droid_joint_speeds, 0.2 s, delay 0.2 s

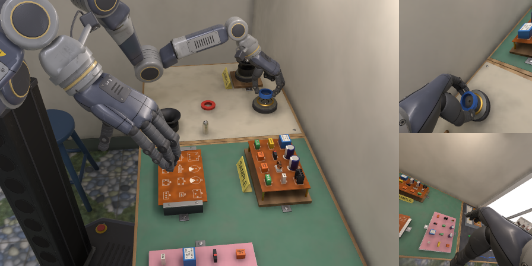R joints 82 93 -48 129 91 -96 47, 356 -262 377, 0 0 -100, 100 0 0, 96, tips 15 -12 123, 21 106 124, 4 106 125, -13 107 122, -28 104 102. L joints 56 32 -33 78 31 -71 -23, 531 425 71, -1 0 -100, -100 0 1, 41, tips 15 -19 124, 24 -75 125, 6 -75 125, -10 -42 56, -22 -42 51. Torso joints 607. Base. Camera 555 -681 777, -18 75 -63, 98 21 -2

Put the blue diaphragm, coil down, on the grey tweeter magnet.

[0.00, 0.00, 0.00, 0.00, 0.00, 0.00, 0.00, 0.00, 0.000, 0.000, 0.000, 0.000, 0.000, 0.000, 0.000, 0.000, 0.000, 0.000, 0.000, 0.000, 0.000, 0.000, 0.000, 0.00, -0.05, -0.01, -0.03, -0.06, 0.12, -0.03, 0.72, 0.000, 0.000, 0.000, 0.000, 0.000, 0.000, 0.000, 0.000, 0.000, 0.000, 0.000, 0.000, 0.000, 0.000, 0.000, 0.000, 0.000, 0.000, 0.00]
